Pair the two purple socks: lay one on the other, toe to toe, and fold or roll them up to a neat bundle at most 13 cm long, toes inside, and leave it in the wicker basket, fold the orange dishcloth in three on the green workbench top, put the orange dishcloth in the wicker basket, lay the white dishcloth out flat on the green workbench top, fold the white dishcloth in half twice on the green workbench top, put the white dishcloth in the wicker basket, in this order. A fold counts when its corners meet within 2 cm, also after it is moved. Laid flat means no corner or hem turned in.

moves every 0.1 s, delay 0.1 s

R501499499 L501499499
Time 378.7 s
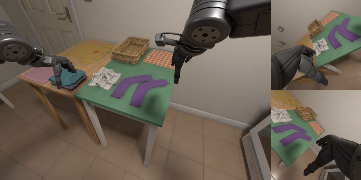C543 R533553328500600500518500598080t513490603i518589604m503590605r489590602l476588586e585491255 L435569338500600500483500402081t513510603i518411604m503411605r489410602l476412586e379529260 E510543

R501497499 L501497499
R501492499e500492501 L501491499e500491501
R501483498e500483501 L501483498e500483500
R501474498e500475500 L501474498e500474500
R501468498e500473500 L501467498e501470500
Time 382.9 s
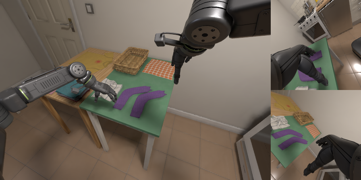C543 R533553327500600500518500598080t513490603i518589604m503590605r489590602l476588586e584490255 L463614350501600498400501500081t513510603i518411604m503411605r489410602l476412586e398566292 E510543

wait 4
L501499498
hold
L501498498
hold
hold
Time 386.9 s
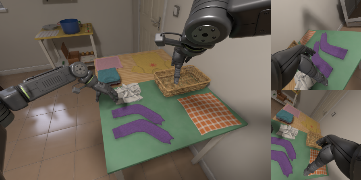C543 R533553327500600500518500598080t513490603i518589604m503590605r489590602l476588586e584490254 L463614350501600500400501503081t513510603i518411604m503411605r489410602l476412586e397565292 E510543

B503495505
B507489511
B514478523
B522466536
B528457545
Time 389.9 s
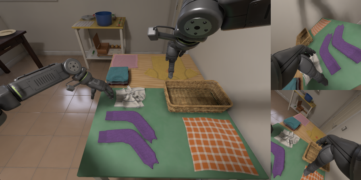C546 R525552330500600500510500599080t513490603i518589604m503590605r489590602l476588586e582489262 L454613348501600500400501495081t513510603i518411604m503411605r489410602l476412586e393564285 E506546

E453531
hold
hold
hold
hold
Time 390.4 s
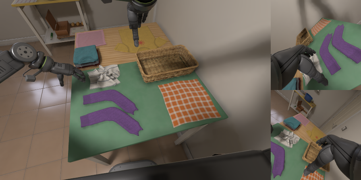C555 R499548336500600500486500599080t513490603i518589604m503590605r489590602l476588586e571485283 L426609336501600500404501472081t513510603i518411604m503411605r489410602l476412586e382560261 E492555

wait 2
R501515496500496500500t500503501i500497501m500497500r500497500l500498501e505511512 L502504499t500497501i500503501m500503500r500503500l500502501
R500532493500492500500t500509501i500491501m500491500r500491500l500494503e508518519 L502510499t500492501i500509501m500509500r500509500l500506503
R499550491500488500500t500512501i500488501m500488500r500488500l500492504e507522523 L503516499t500488501i500512501m500512500r500512500l500508504
R499559490500486501500t500512500i500488500m500488500r500488500e503521523 L504519499t500488500i500512500m500512500r500512500
R498565488500484501500t500511500i500490500m500488500r500488500l501494503e503529528 L504521499t500489500i500510500m500512500r500512500l500506503
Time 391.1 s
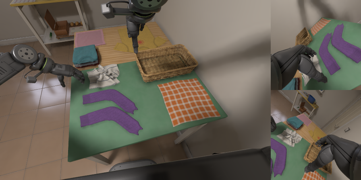C555 R499556334501600500479500598071t513498605i518580606m503582605r490582602l476583588e573490287 L426612336501600500404501471071t513503605i518420606m503418605r490418602l476417588e382561261 E492555

R498567487500484501500t500508500i500494500r500493500l501493502e504537532 L504522498500501500500t500489500i500510500m500511500r500511500l501509502
R498568487500484500500t500513500i500493500m500496500r500494500l500491502e504543534 L504523498t500487500m500504500r500507500l501509502
R498567488500484501500t500502500i500499500m500498500r500498500l500496501e506552535 L505523499t500498500i500501500m500501500r500501500l500504501
R498567488500484501500t500502500i500499500r500496500l500495500e505554532 L504522499t500498500i500502500m500501500r500502500l500504500
R498567487500484501500t501520496i500489499m500492499e504556529 L504520499t501482496i500511498m500508499
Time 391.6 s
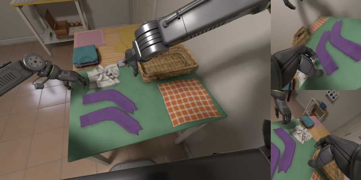C555 R497585330500600500457500590044t513513605i518569606m503570605r490570602l477572592e574504300 L428621335501600500404501472043t513487605i518432606m503430605r490432602l477429592e384565262 E492555

R499567487501484501500t500501500i500498500m500498500r500498500l500499500e505562525 L504519498501501500500t500499500i500502500m500502500l500501500
R498567487501484500500t501509498i500494499m500495499l500499500e504562521 L504518498t500503500m500501500l499500500
R498565488501484500500t500490501i500504500m500501500e505564516 L503518498
R499562489500485500500l500499500e506562510 L503516499l500501500
R499555491500486501500e503552506 L502515499500500501500
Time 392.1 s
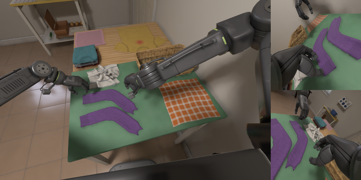C555 R496613325500600500437500578032t513520604i518563605m503565605r490567602l477569592e575530310 L429630335501600500404501473039t513486604i518434606m503434605r490433602l476431592e385569262 E492555

R499550491500488501500 L503514499
R499542492501490501500 L503512499
R500536493501491500500 L502511499
R500523495
hold
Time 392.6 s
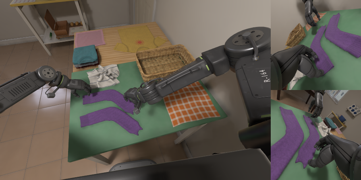C555 R495635322500600501424499565041t513513604i518567605m503566605r490567602l477569592e576549312 L430637335501600500404501473041t513487604i518434606m503434605r490433602l477431592e387572263 E492555

L501500499
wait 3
L501499499
R501498500
hold
hold
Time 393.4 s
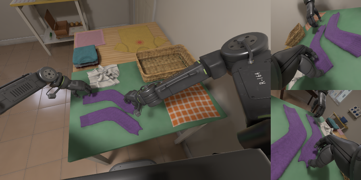C555 R495638321500600501423499564041t513513604i518567605m503566605r490567602l477569592e576551312 L430638335500600500404501473041t513487604i518434606m503434605r490433602l477431592e387572263 E492555

hold
R501500499
R501502499 L501502499
R501505499 L501504499
R501506499 L501506499
R500507499 L501506499
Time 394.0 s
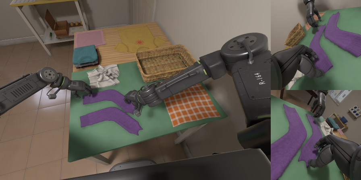C555 R495638321500600501423499564041t513513604i518567605m503566605r490567602l477569592e576551312 L430639335501600500404501473041t513487604i518434606m503434605r490433602l477431592e387572263 E492555

R500507499 L501506499
R500507499499500501500 L501506499
R501507499 L500506499
R501506499 L500506499
R501507499 L501506499
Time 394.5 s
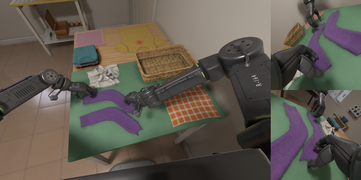C555 R495641321499600500423499564041t513513604i518567605m503566605r490567602l477569592e576554312 L430641335501600500404501473041t513487604i518434606m503434605r490433602l477431592e388574264 E492555

R501507499 L501506499
R501507499 L501507499
R501506499e496503501 L501507499
R500507499 L501506499
R500507499 L501506499500500499500
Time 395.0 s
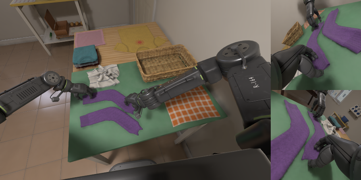C555 R495644321499600500423499564041t513513604i518567605m503566605r490567602l477569592e575556312 L430644335501600500404501473041t513487604i518434606m503434605r490433602l477431592e389575264 E492555

R500507499 L500506499
R501507499 L500507499
R501507499 L500507499
R501499499m500501501 L501499499i500499500
Rt500499500
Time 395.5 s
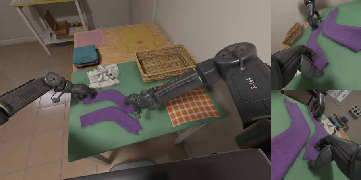C555 R495646322498600501423498564041t513513604i517567605m503566604r490567602l477569592e574558312 L430646336502600501404502473041t513488604i517434605m503434605r490433602l477431592e390577265 E492555

L500498500m500499501
hold
hold
Lm500499500
Rt500505500i500495500m500495500r500495500l500496500 L501500499t500495500i500505500m500505500r500505500l500504500
L501501499
